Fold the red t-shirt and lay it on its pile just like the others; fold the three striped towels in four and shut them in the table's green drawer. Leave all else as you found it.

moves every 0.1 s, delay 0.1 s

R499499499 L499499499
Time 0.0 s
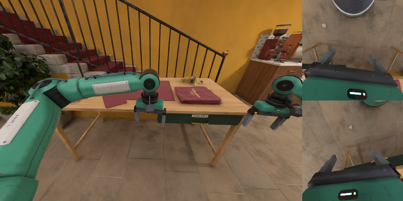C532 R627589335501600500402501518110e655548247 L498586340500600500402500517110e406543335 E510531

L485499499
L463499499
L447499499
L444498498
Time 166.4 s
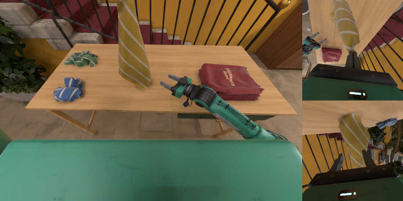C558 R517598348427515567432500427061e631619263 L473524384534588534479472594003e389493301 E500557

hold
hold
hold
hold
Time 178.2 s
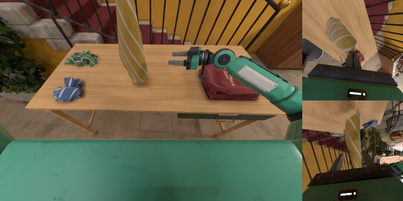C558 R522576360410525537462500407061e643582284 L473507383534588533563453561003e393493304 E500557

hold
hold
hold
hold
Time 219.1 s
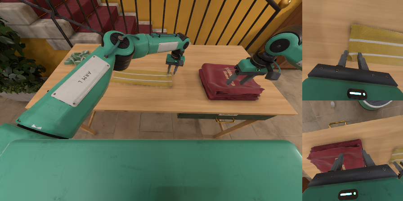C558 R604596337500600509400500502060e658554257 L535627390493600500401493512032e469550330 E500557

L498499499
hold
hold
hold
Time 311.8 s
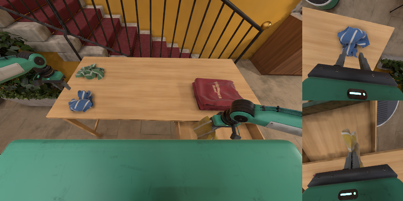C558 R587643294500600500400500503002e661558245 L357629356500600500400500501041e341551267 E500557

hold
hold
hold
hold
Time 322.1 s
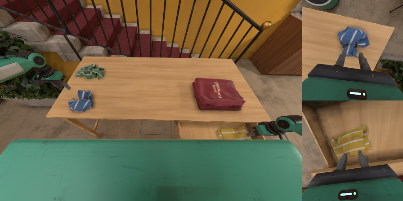C558 R657664290501600501400501503036e660549218 L357629356500600500400500501041e341551267 E500557

hold
hold
hold
hold
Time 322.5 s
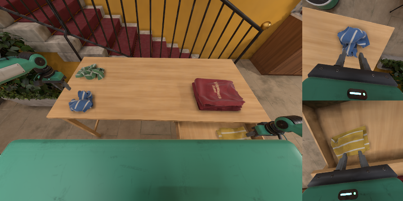C558 R657665289500600500400500503036e659550218 L357630356500600500400500501041e340551267 E500557

L502499499 B500501500
L503499499 B500503500
L503499499 B500504500
L503500499 B500504500
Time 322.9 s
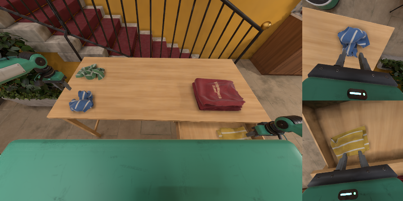C558 R657665290500600500400500503036e659550218 L358630356500600500400500501041e340551267 E500557

L505500499 B500505500
L506499499 B500506500
L506499498 B500507500
L507499498 B500508500
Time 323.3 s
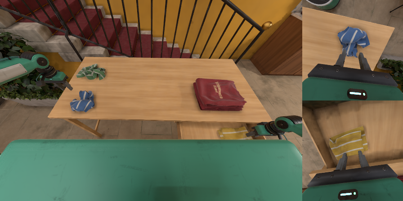C558 R657665290500600500400500503036e659550218 L361630356500600500400500501041e340552268 E500557

L508499499 B500509500
L509499499 B500510500
L510500498 B500510500
L510500498 B500511499
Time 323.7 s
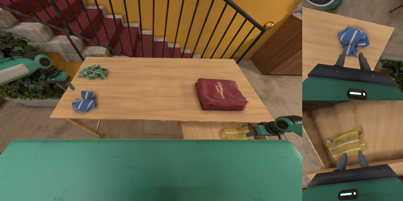C558 R657665290500600500400500503036e660550218 L365630356500600500400500501041e341552268 E500557

L511499499 B500512499
L512499499 B500512500
L512500498 B500513500
L513499498 B500514500
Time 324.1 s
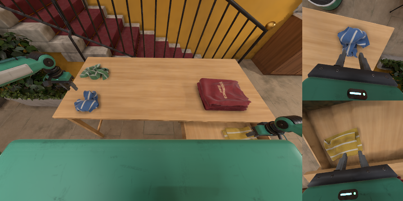C558 R657665290500600500400500503036e659550218 L370630355500600500400500501041e341552270 E500557

L514499498 B501514500
L514500498 B501515499
L515500499 B500516499
L515499498 B500516500
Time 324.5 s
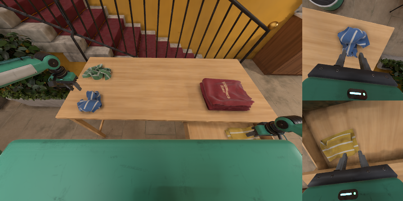C558 R657665289500600500400500503036e660550218 L376630355500600500400500501041e342552271 E500557

R499499499 L514499497 B500516500
L515499498e504496509 B500516499
L516499499 B500516499
L517499499500499500500 B500517500
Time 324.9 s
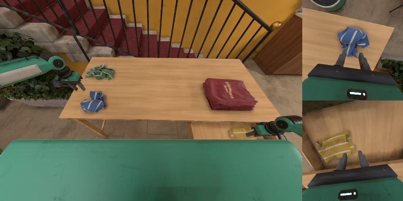C558 R657665290500600500400500503036e660550218 L383630355500600500400500501041e344551273 E500557

L516500498 B500517500
L515500498500500500500 B500517500
L516499498 B500517499
L516499498 B500517499
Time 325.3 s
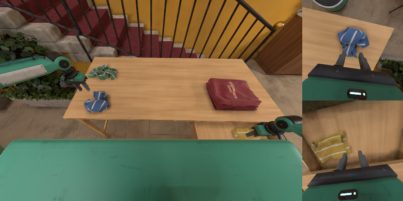C558 R657665290500600500400500503036e660550218 L390630354500600500400500501041e345551277 E500557

L516499498 B501517500
L517499498 B501517500
L516500499 B500517499
L515500498 B500517499
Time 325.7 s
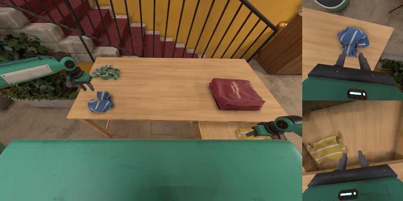C558 R657665289500600500400500503036e659550218 L398630354500600500400500501041e346551281 E500557

L515499497e506496511 B500516500
L515499498 B500516500
L515499499 B500515500
L514499499 B500515499
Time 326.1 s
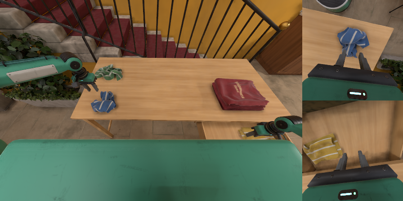C558 R657666290500600500400500503036e660550219 L405630354500600500400500501041e348550284 E500557

L513499499 B500515499
L513499498 B500514500
L512500498 B500513500
L512500498 B500513500
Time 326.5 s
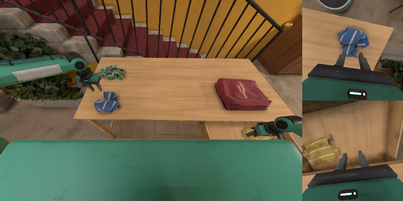C558 R657666290500600500400500503036e660550218 L411630354500600500400500501041e350550287 E500557

L512499499 B500513500
L510499499 B501511500
L509499499 B501510499
L509500499 B500510499
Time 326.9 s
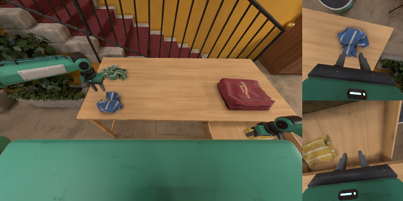C558 R657666290500600500400500503036e659550218 L416630354500600500400500501041e352550291 E500557

L509499498 B500510500
L507499498500499500500 B500508500
L506499499 B500507500
L506499499 B500507500
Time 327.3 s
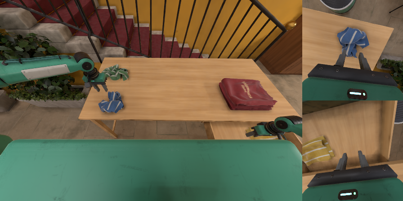C558 R657666290500600500400500503036e660550218 L420630353500600500400500500041e353550293 E500557

L506499499 B500506500
L504500499e505497506 B500505500
L503499498 B500504500
L502499498 B500503500
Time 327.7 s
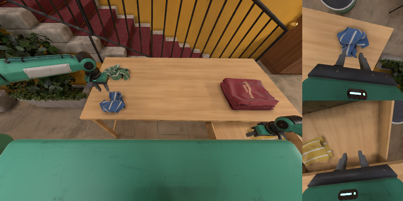C558 R657665289500600500400500503036e659550218 L422629353500600500400500500041e354548295 E500557

L501499499
hold
hold
L500499499
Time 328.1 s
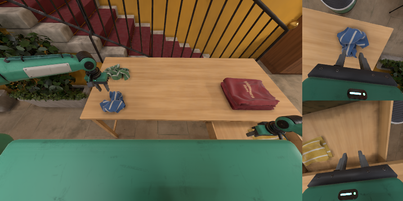C558 R657665290500600500400500503036e659550218 L422629353500600500400500500041e354548295 E500557

hold
hold
R497497500
R486489507500497500500
R474480515500494500500
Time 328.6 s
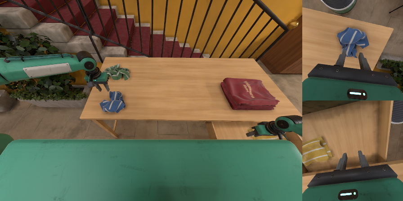C558 R657664290500600500400500503036e659550218 L422629353500600500400500500041e354548295 E500557

R468475519500493500500
R467475519500494500500
R468475518500494500500
R468475518500493500500
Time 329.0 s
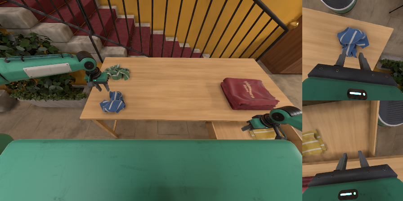C558 R643654298501600500400501493036e660550220 L422629353500600500400500500041e354548295 E500557

R468475518500493501500
R467477518500493501500
R462485517500492500500 L497501499
R457493515499491500500 L494503500500501500500
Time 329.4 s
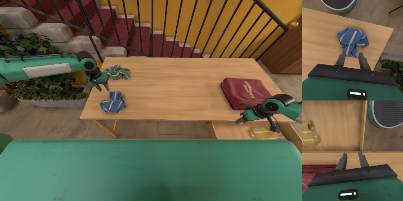C558 R630644305500600501401500483036e660551225 L422629353500600500400500500041e354548295 E500557

R455497515499490500500 L492504500
R455497515500489500500 L493503500
R456497514500490501500 L493503499500501500500
R455497514500490501500 L493503499500501500497
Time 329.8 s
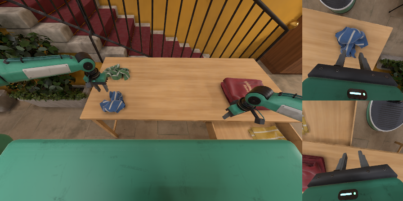C558 R612642312501600500405501469036e661555240 L420631354500600500400500501041e354549293 E500557

R455497514500490500500e494508546 L493503499
R455497514501490500500 L493503500500501500500
R456496515501490500500 L492504500
R455497514500490500500 L493503500
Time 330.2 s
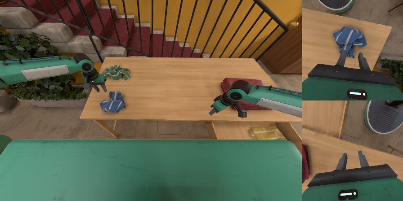C558 R590641319500600500412501453036e657560263 L417632354500600500400500503038e352550292 E500557

R455497514500490500500 L494503500
R456497514500490501500 L494503500500501500500
R456497514500490501500e475506547 L493503499
R455497514500490500500e473504547 L493503499501501500500
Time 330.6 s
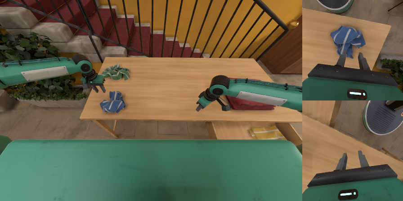C558 R573640325500600500419500441036e651563279 L414634354500600500400500503038e352551291 E500557

R455496514500490500500e470505545 L493503500
R456496514500490500500e468506542 L493503500500501500500
R456497514500489500500e468505539 L494503499
R456498513500489501500e465503537 L494503499500501500497
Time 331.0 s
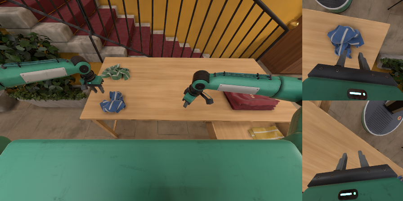C558 R551639333501600500430500428036e634566302 L411636354500600500400500505038e351551289 E500557

R454500507501489501500 L493504500500501500497
R453502501501489500500 L493506500500501500500
R453503498500489500500 L493507499
R452503499500488500500 L492508499500502500500
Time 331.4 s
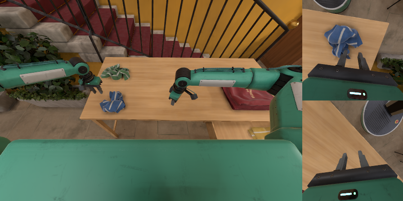C558 R533639335501600500442500419036e622568313 L408638355500600500400500506035e350552288 E500557

R452504498500488501500 L492507499
R452504498500488501500e456505522 L492507499501501500500
R453503498501488501500e455503520 L492507499501501500500
R453503498501488500500 L492507499500502500500
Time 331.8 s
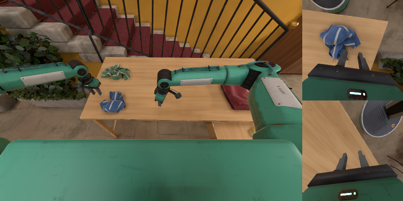C558 R509642335500600500460500408036e598571327 L404643354500600500400500508035e349554286 E500557

R453504498500488500500 L493507500
R453503498500488501500 L493507500500501500500
R453503498500488501500 L493507499500501501500
R454503498501488501500e452502507 L493507499500502501500e502500501
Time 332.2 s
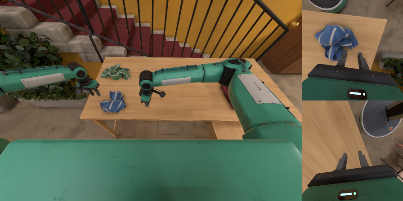C558 R491643335501600500475500403036e583573331 L401646355501600500401501510035e349555285 E500557

R453503498501488501500 L493507499500502500500e502500503
R453503499500488500500 L493507500
R453504498500488500500 L492508500501501500500
R454505498501489501500 L493508499
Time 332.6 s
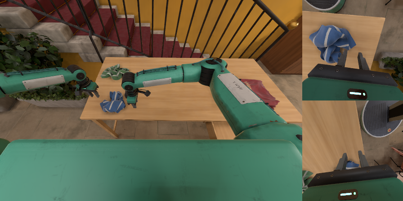C558 R470645334501600500493500400036e561575333 L397650355500600500401500512035e349556285 E500557

R459510499501491501500 L495509499500501500500
R465516500501493501500 L497512499
R468520501500494501500 L498514499
R468520500500494501500 L498513499
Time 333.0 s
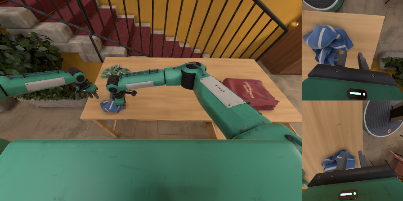C558 R451650334501600500508500400036e543578331 L395655355500600500401500514035e350557285 E500557

R468519500501494501500e462508487 L497513499
R470518500501495500500 L497513499
R482511500501497500500 L499508499
hold
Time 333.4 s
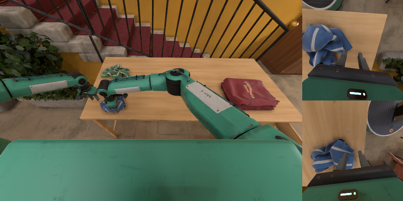C558 R436659335501600500517499401036e525583324 L393662355500600500401500514035e351560286 E500557

hold
hold
hold
hold
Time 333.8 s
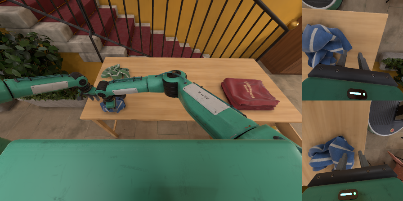C558 R435660335500600500517500402036e525583324 L393662355500600500401500514035e350560286 E500557

hold
hold
R502499498
hold
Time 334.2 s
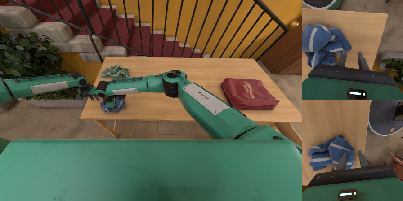C558 R435660335500600500517500402036e526583324 L393662355500600500401500514035e351560286 E500557

hold
hold
R502502499500507500500 L501501499
R504504498500513500497 L502503500500500500497
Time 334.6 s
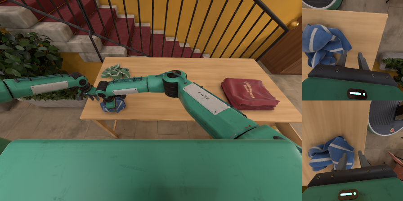C558 R436660335500600500513500401036e526584324 L393662355500600500401500514035e351560287 E500557

R505504498500515500500 L503504501
R505504498500516500500 L503504501
R505504497500516500500 L503504500e503500505
R505504497500516500500 L502504500e503500505
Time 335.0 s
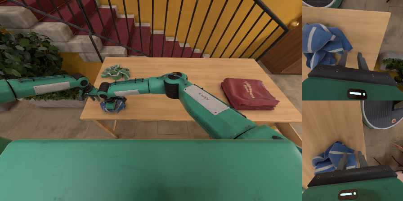C558 R437663334501600500489500401033e528586324 L394665356500600500401500514032e352561288 E500557

R505504498500516500500 L503503501e504502506
R504505498501515500500 L503504500
R502509498501509500500 L502508500
R500513499 L501512499
